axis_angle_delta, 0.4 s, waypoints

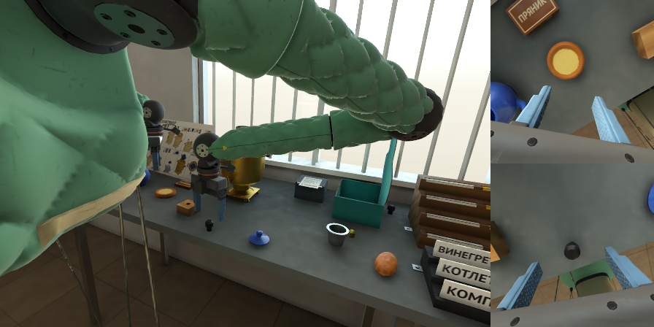R 442 -65 66, 0 1 -100, -18 -98 -1, 90. L 553 256 141, 0 -1 -100, -77 -64 1, 59. Base. Camera -143 -465 437, 87 41 -28, 44 -90 3

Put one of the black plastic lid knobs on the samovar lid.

right position: 0.1 -0.1 -3.0; rotation: -0.33 -0.94 -0.08 0.3; gripper: 3.9
left position: 0.0 0.0 0.0
base: 0.0 0.0 0.0
